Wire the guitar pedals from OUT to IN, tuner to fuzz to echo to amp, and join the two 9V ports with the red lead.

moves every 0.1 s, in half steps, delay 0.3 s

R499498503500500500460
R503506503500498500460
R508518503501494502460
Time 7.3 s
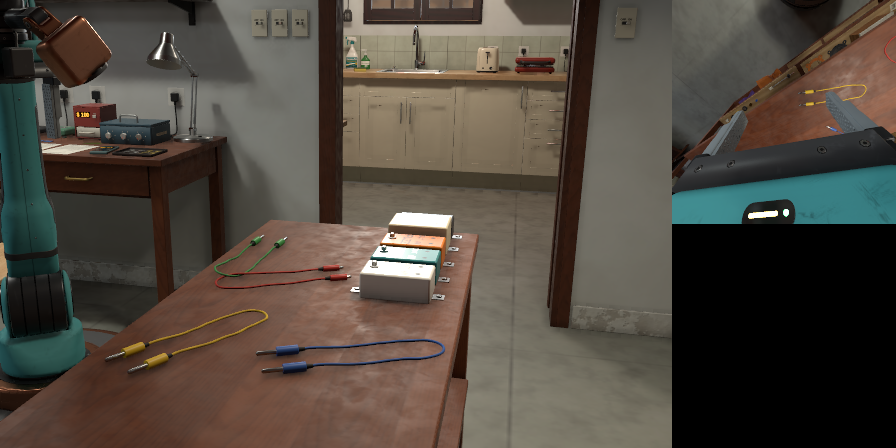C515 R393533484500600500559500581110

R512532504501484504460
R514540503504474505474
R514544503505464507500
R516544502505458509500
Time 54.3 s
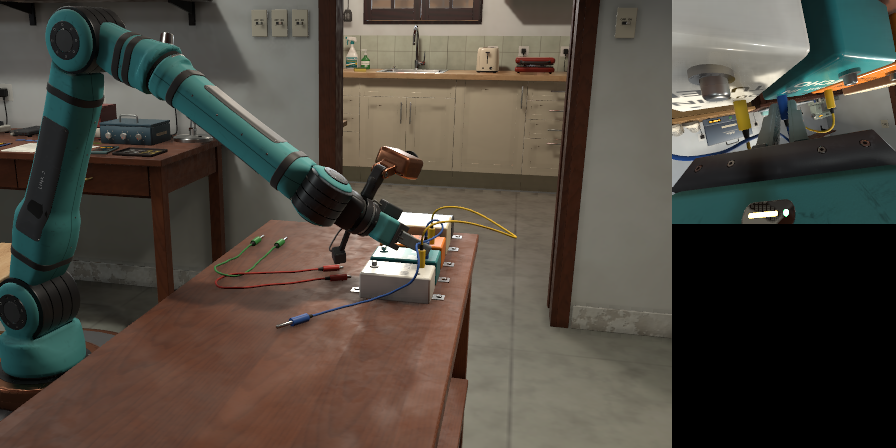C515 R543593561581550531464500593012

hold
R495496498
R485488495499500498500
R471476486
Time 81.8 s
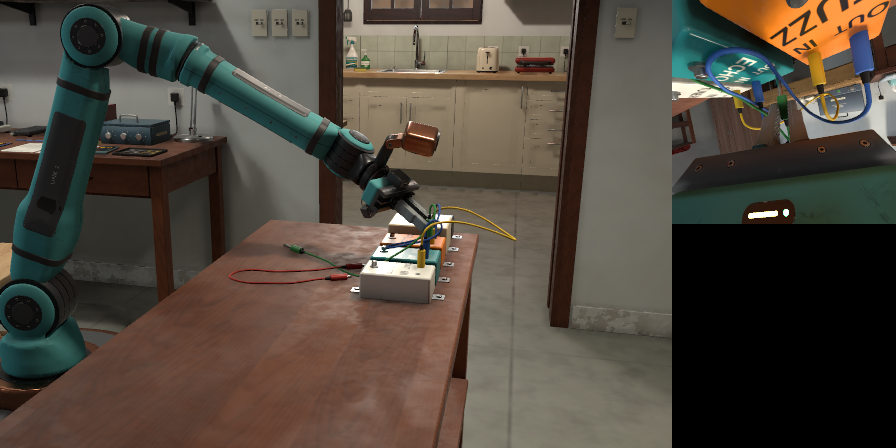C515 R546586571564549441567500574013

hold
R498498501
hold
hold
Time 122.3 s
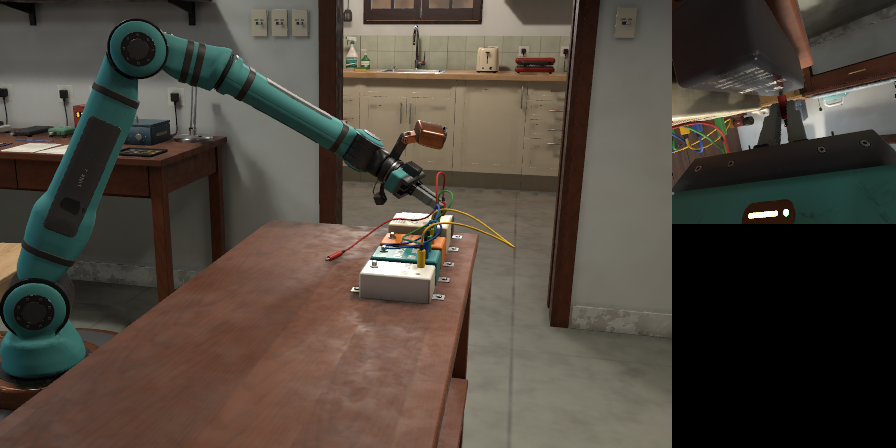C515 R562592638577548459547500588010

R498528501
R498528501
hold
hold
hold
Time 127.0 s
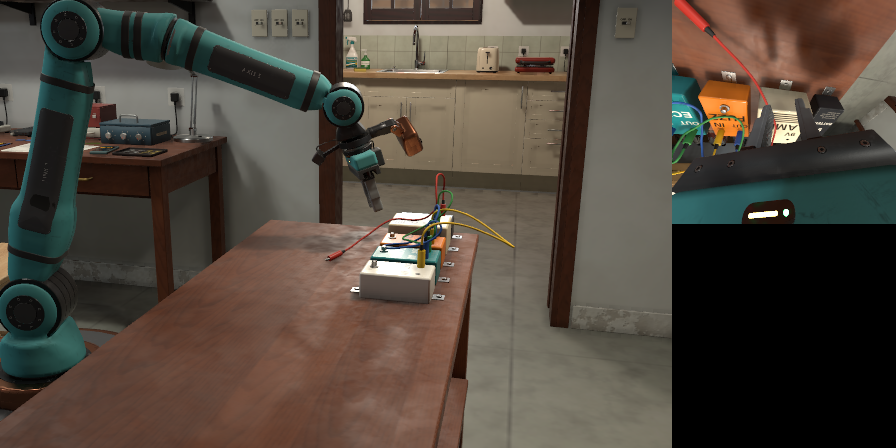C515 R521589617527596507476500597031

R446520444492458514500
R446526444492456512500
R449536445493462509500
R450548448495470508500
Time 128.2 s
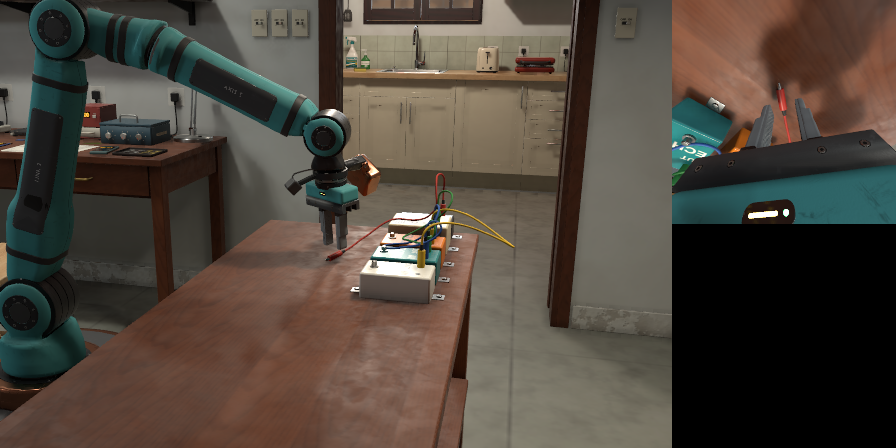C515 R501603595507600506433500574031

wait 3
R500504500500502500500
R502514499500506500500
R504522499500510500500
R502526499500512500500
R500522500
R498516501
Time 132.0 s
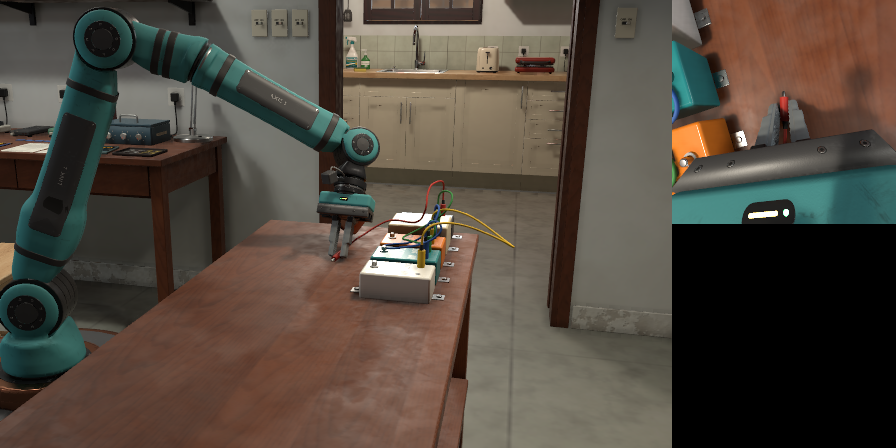C515 R502608594483587453406500534014

R497498499500500500495
hold
hold
hold
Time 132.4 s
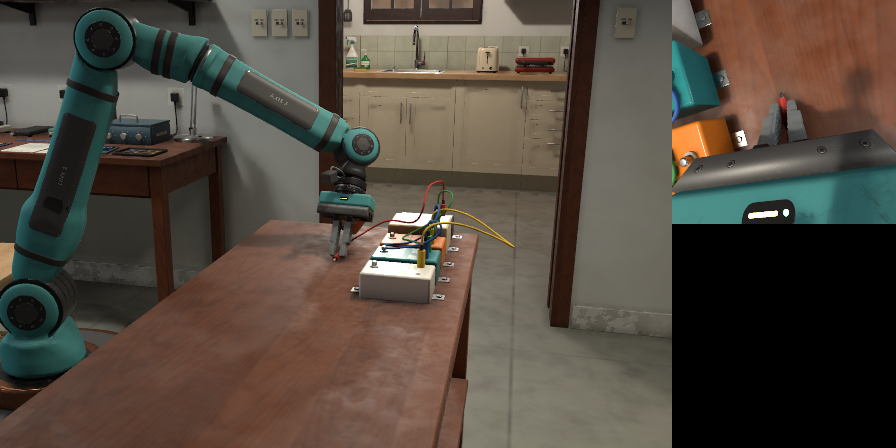C515 R502608594483587453406500534011

hold
R498482501
R498464501
R500430500505506496500
R503404501510512494500
R510392503518520491500
R518396508522526490500
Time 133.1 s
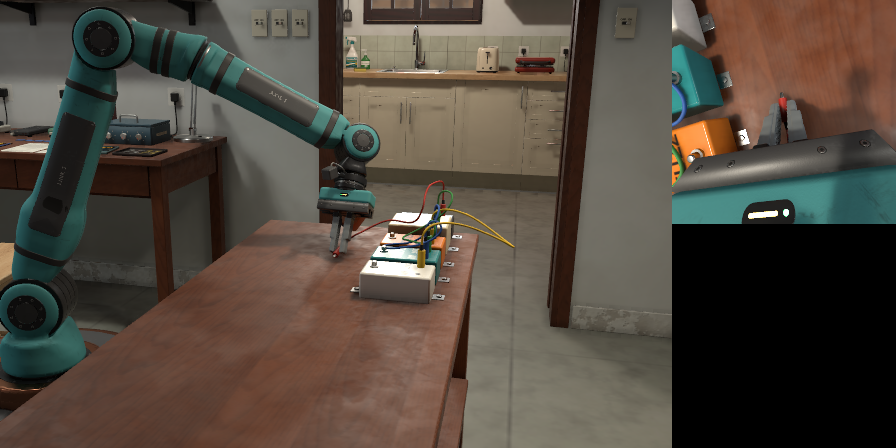C515 R502605594483587453406499534011

R528408511525532488500
R535414514527532485500
R542420514528534483500
R548424518525532482500
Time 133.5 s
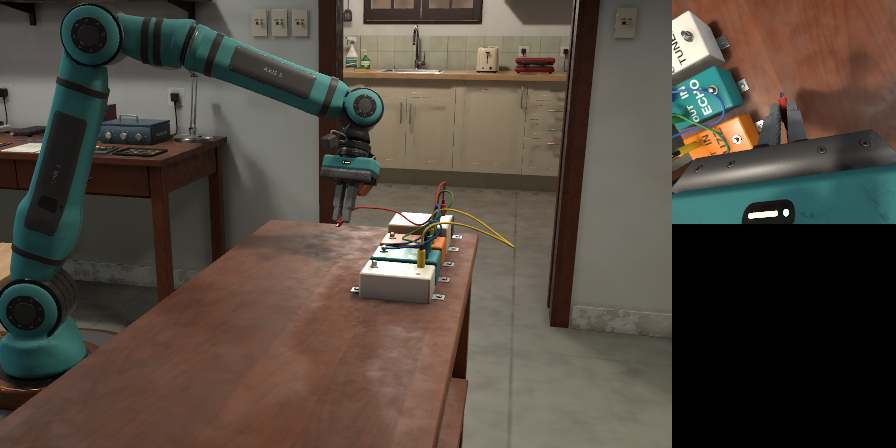C515 R505587595482592465411500545011

R553428520524534480500
R559432520524532478500
R562436523523532476500
R564440522521532477500
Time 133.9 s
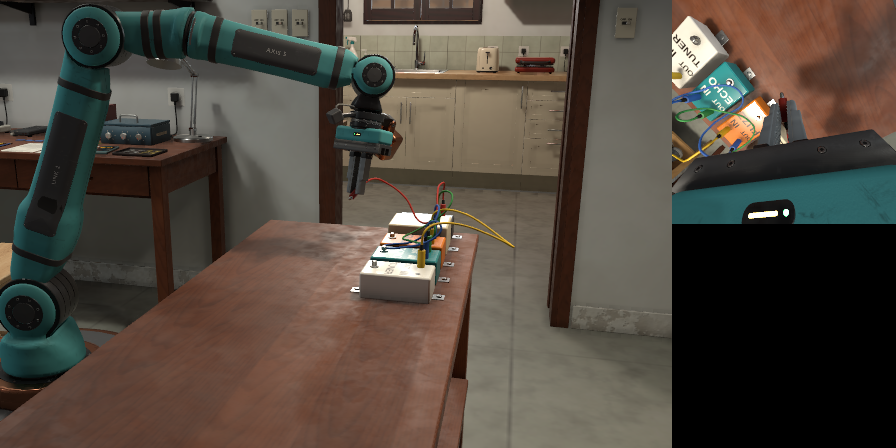C515 R513574598486598483422500562010

R567444524520534475500
R571446524519534476500
R572448526518532474500
R575450527517532472500
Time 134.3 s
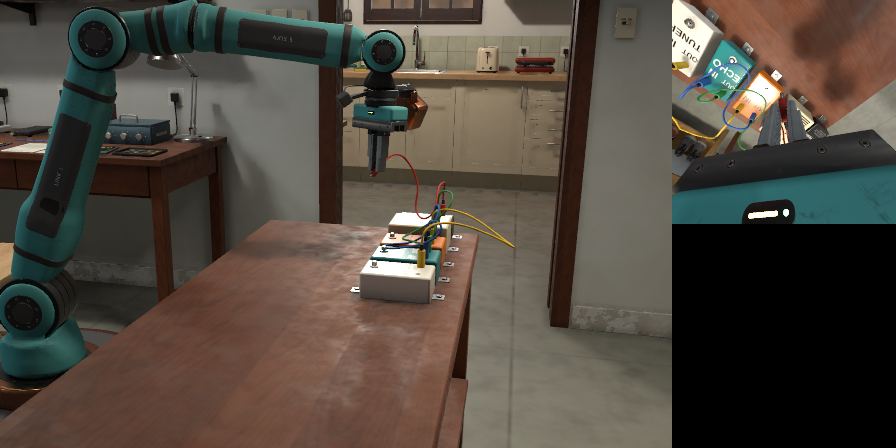C515 R524563602498600498435500576010

R572450526514532471500
R575452527514532469500
R575454527512532470500
R575456529511534468500
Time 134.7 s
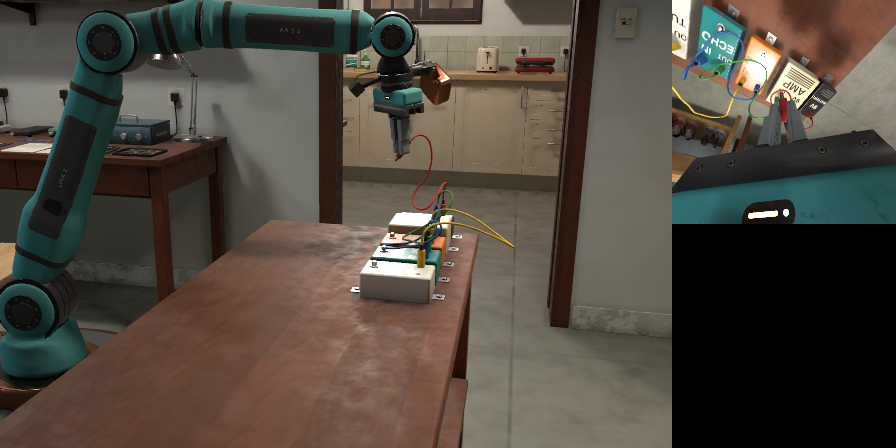C515 R537555607514599508452500588010

R576458531509534469500
R577464533507534467500
R572482537505532468500
R561504536504532466500
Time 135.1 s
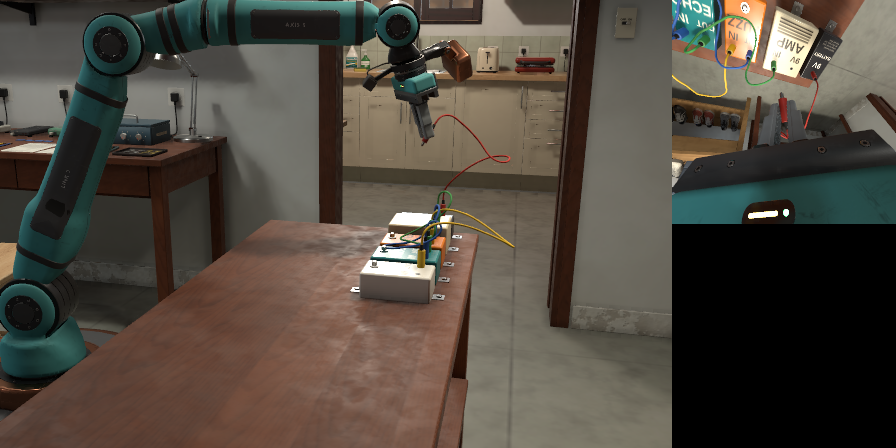C515 R552546612535593510473500596010

R531536531502532467500
R500560522500532468500
R479576512499532468500
R472580506497530469500
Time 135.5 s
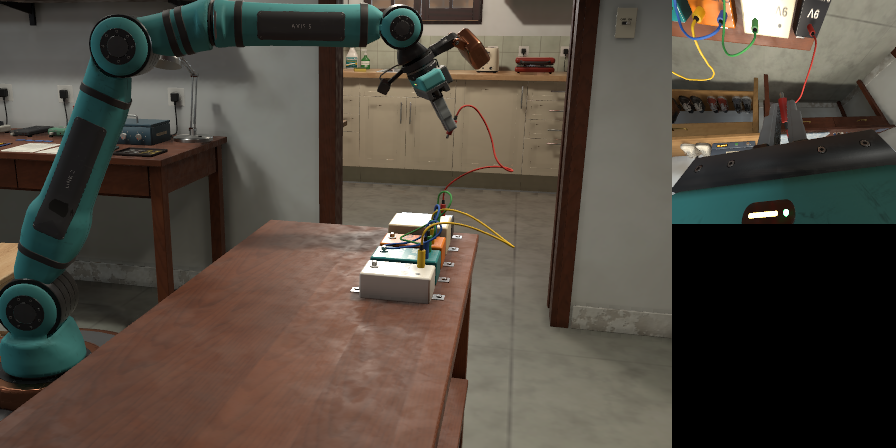C515 R563545617551586505490500600010

R476578505496528472500
R482576505497526475500
R487574505496522478500
R489580504497518482500
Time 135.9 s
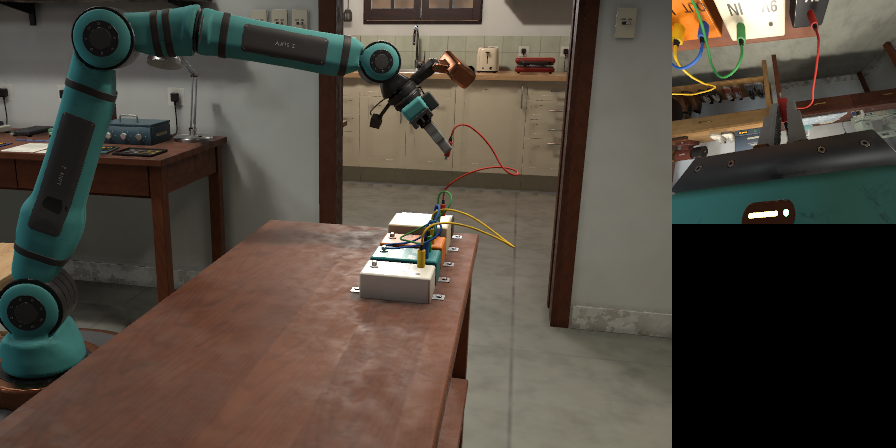C515 R561558620566575494510500600010

R492586501498512488500
R494586500
R496570500499504498500
R496550500
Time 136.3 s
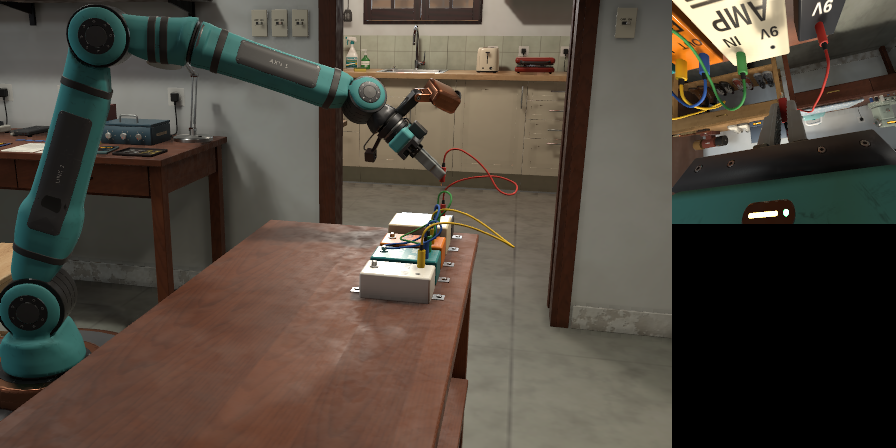C515 R559574620574565483523500597010

hold
R496508500
hold
hold
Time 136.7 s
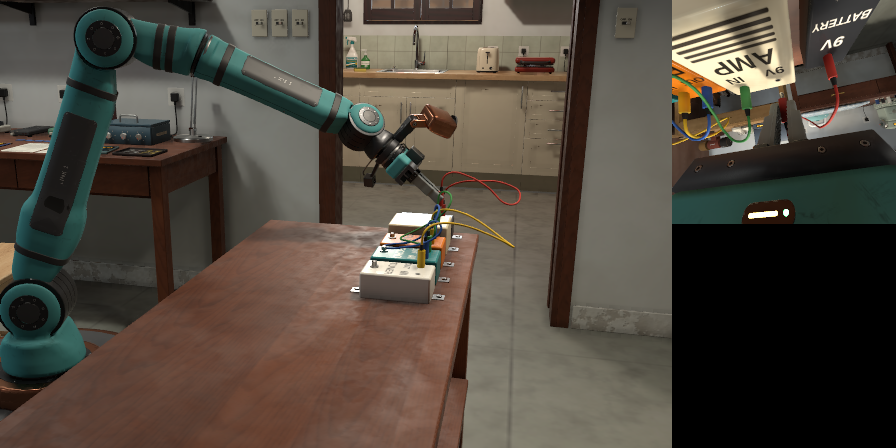C515 R558585620574564481525500597010

hold
hold
hold
hold
hold
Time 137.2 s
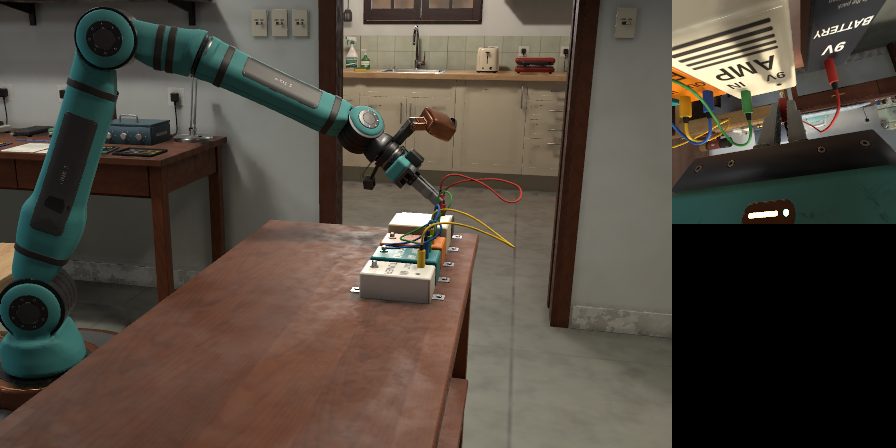C515 R558585620574565481525500597010

R497498499
R499502498
R499506498
R499510498
R497510499
R497510499
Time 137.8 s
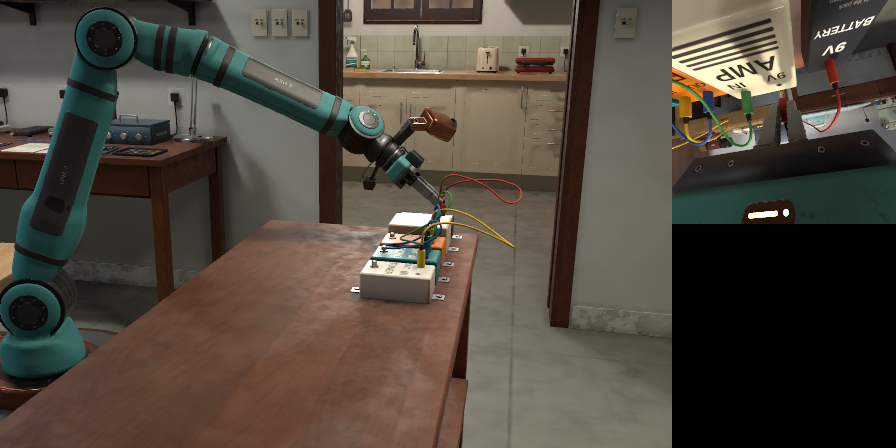C515 R558586620574565481525500597010

R497508499
R497510499
hold
R497504499
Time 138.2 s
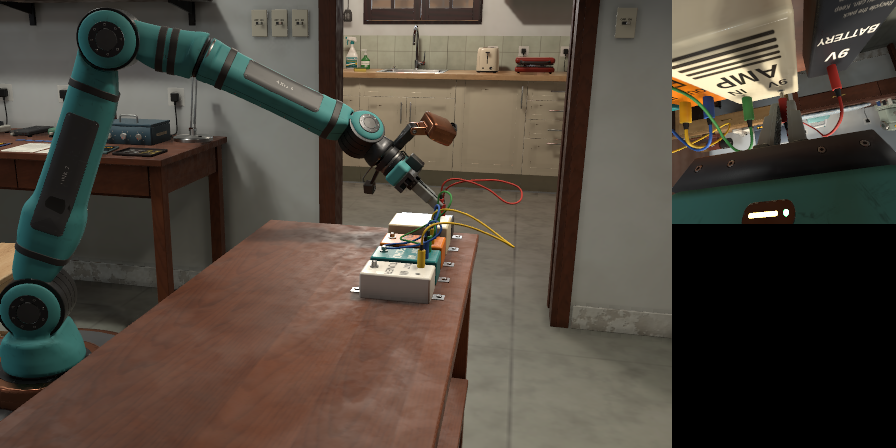C515 R559588620574565481525500597010

hold
R498502501500500500500
hold
hold
hold
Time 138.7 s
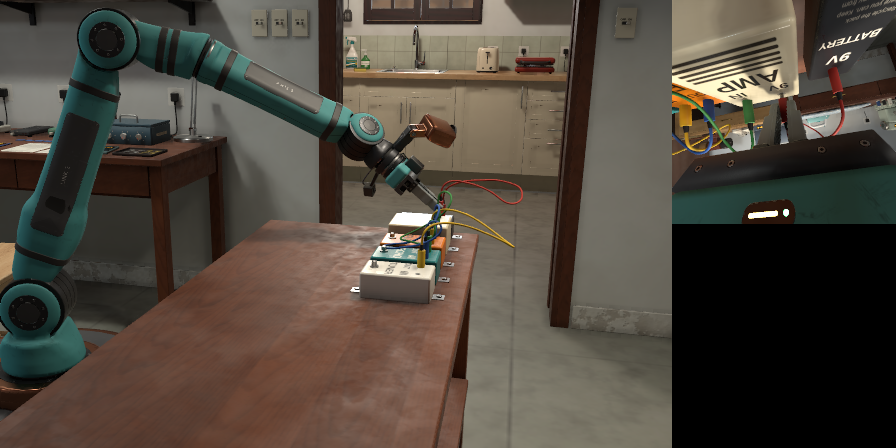C515 R559589620574564481525500597010

R497514499
R497524499
R497530499
R500530500
R500526500
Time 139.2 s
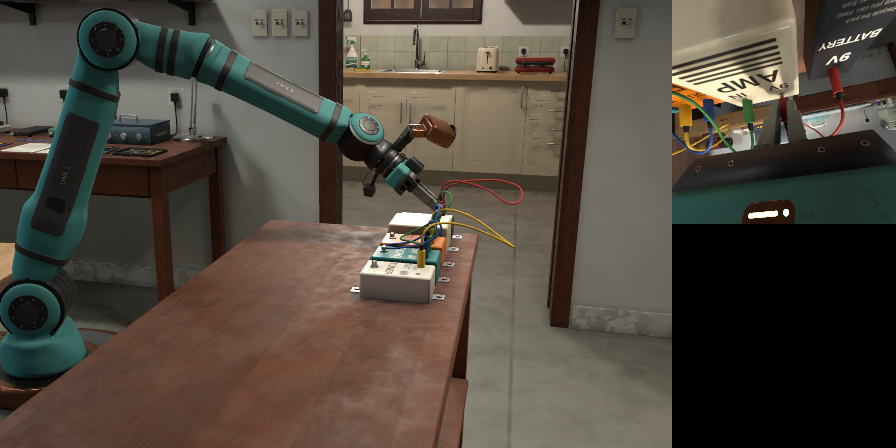C515 R558589620575564481525500597010

hold
hold
hold
R499512498
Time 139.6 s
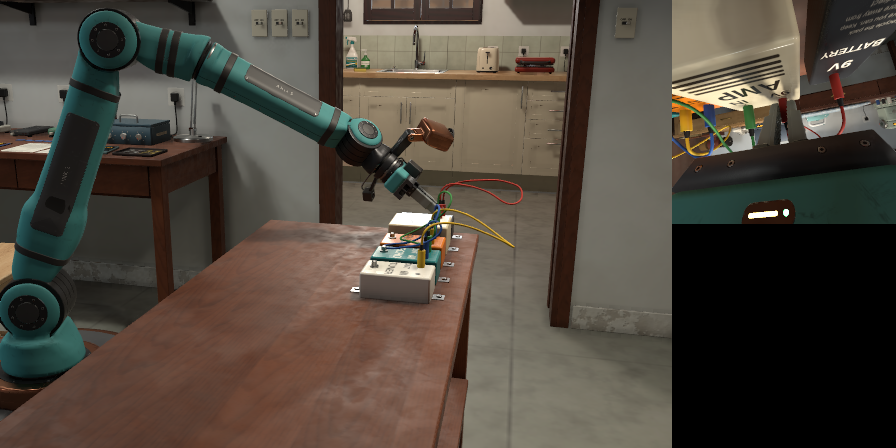C515 R558591620576562481524500597010

R499504498
R499498498
R500494500
hold
hold
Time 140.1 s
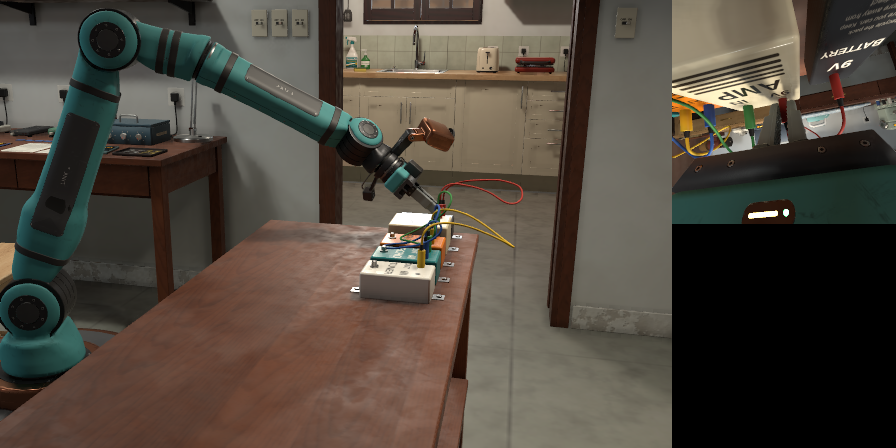C515 R558591620575564481525500597010

hold
R496496500
hold
hold
hold
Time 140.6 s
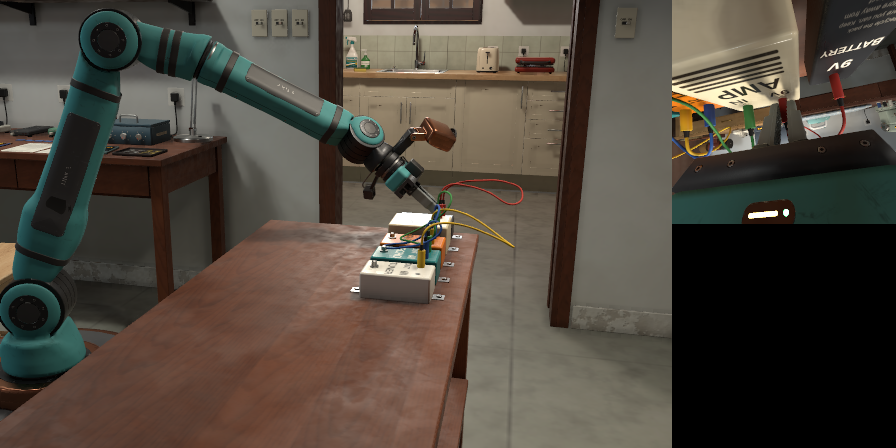C515 R558591620574565481525500597010

R497496499
hold
hold
hold
R497496499500500500511
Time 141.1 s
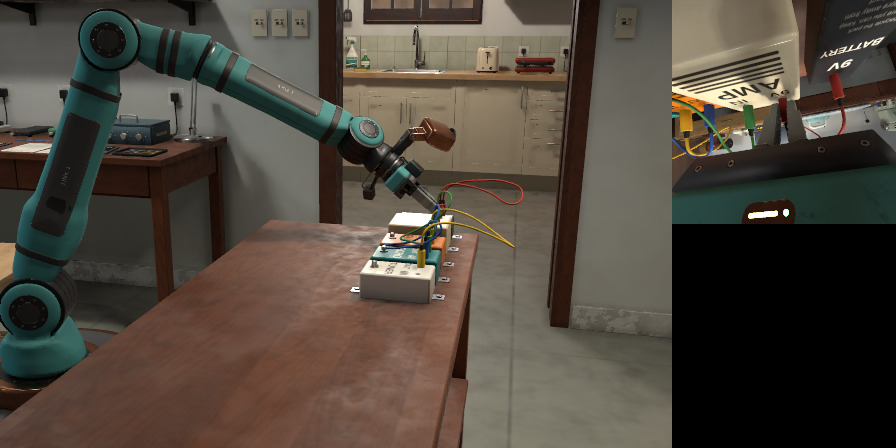C515 R558591620574564481525500597010

hold
hold
hold
R494494502
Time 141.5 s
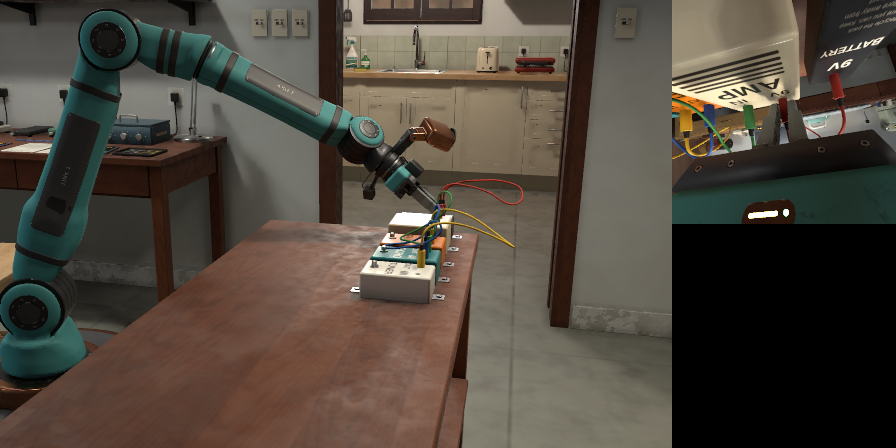C515 R558591620574564481525500597021

R486484503
R472470506
R451448512501500502500
R434428517501500504524
R425410518502500512500
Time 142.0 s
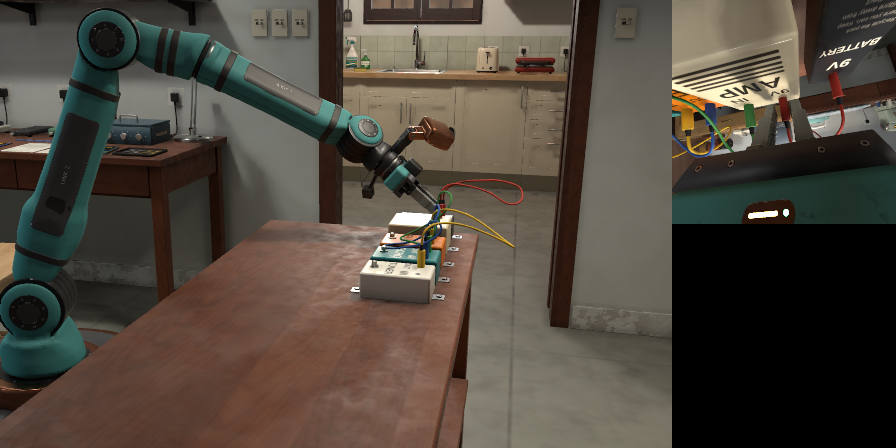C515 R557589620574564481525500597021

R427402517505500519500
R434396517506500528500
R440392517509500529500
R450394515508498527500
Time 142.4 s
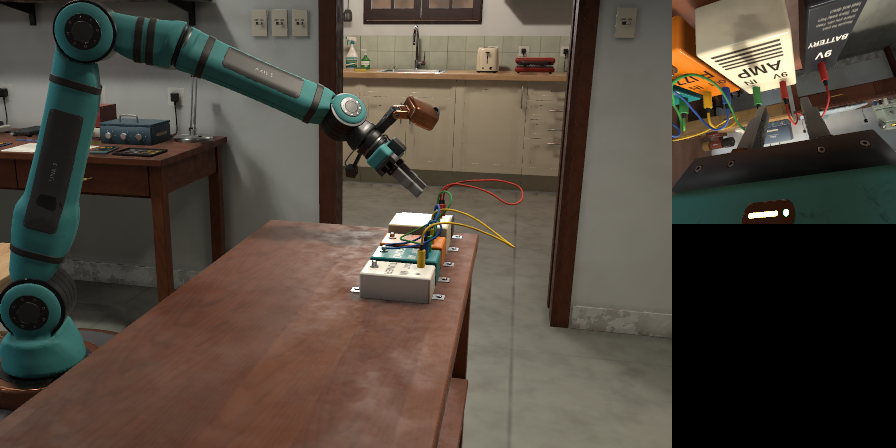C515 R547578623572567481525500597045

R459404511506498521500
R471426507504500516500
R480450503
R487474501
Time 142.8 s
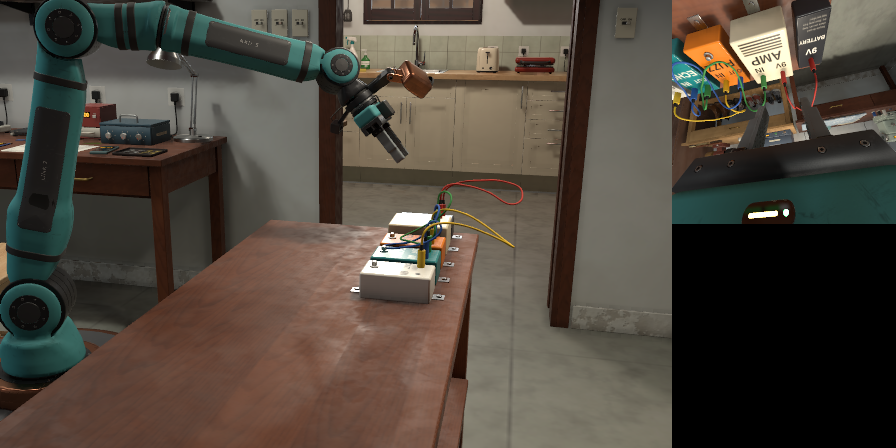C515 R536558626559580486524500597045

hold
hold
hold
hold
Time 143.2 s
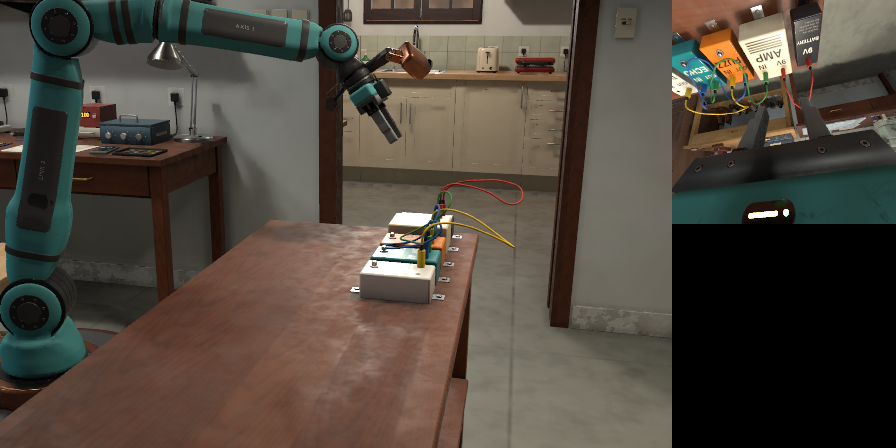C515 R534552626556582486525500597045

hold
hold
hold
hold
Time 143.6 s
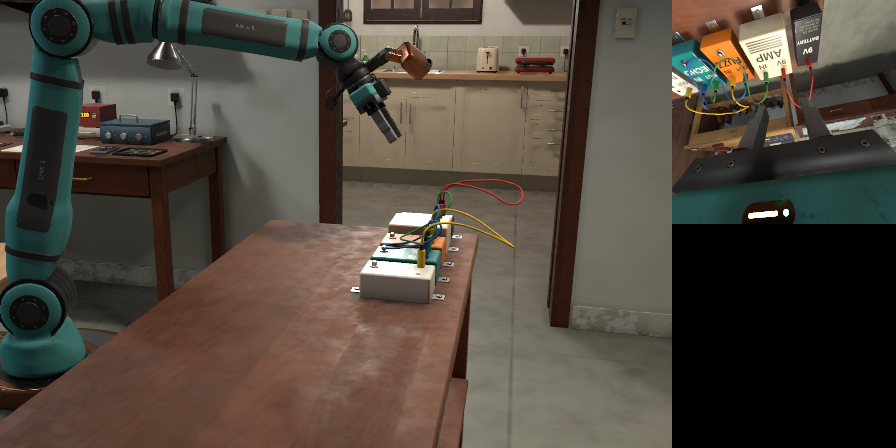C515 R534552626556582486525500597045

hold
hold
hold
hold
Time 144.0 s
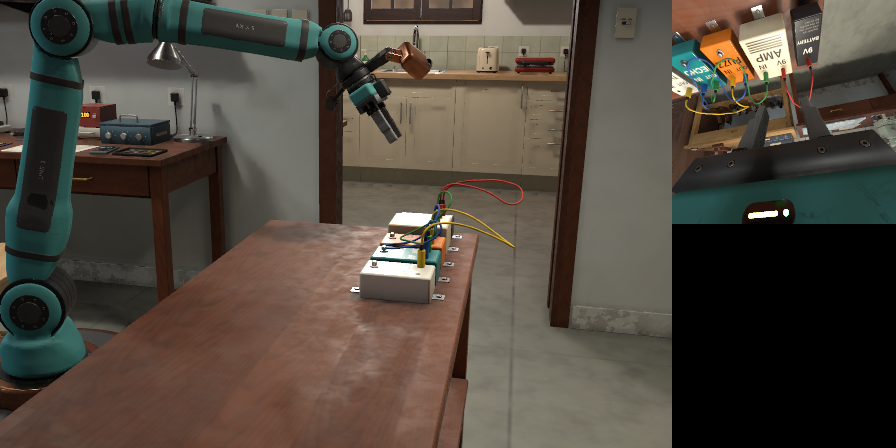C515 R534552626556582486525500597045

done
